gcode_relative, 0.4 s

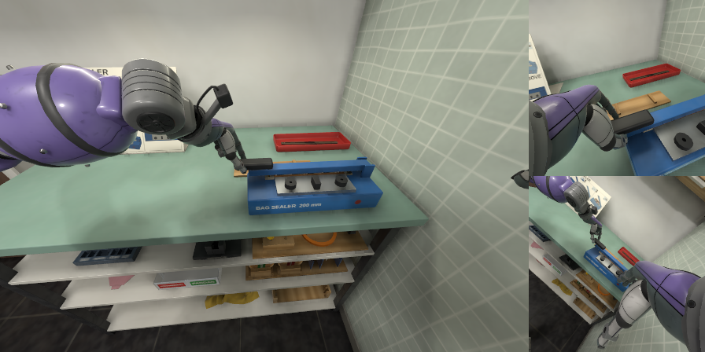R 338 -152 261, 0 0 -100, 80 60 -1, 96, tips 15 -12 123, 21 106 124, 4 106 125, -13 107 122. L 524 212 107, 19 -39 -90, -90 -44 0, 20, tips 15 -23 124, 15 -72 125, 7 -44 63, -10 -43 56. Base. Head 22 37. Camera 215 32 336, 74 30 -61, 37 -93 0

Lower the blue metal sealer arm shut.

T2 G91 G1 X-20.5 Y22.2 Z51.5 A0.0 B0.0 C0.0 S28.8
T2 M100 (thumb) -0.1 5.5 0.0
T2 M100 (index) 0.0 -4.4 -0.1
T2 M100 (middle) -0.6 0.0 8.0
T2 M100 (ring) 0.0 1.6 6.9
